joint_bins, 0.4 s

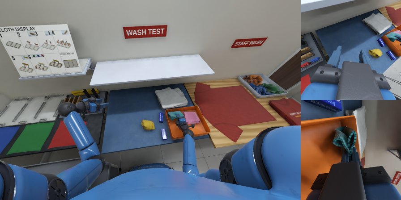R joints 21 -12 89 57 -24 -154, 528 -303 853, 91 2 -42, 42 1 91, 11. L joints 26 12 115 45 -97 -46, 565 278 1095, 61 -48 -62, -62 -79 0, 58. Torso joints 752. Base. Head -6 52. Camera 105 -8 1671, 61 -7 -79, -11 -99 0

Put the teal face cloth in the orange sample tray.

130 122 137 94 116 159 16 128 128 128 128 128 128 157 128 128 128 128 128 128
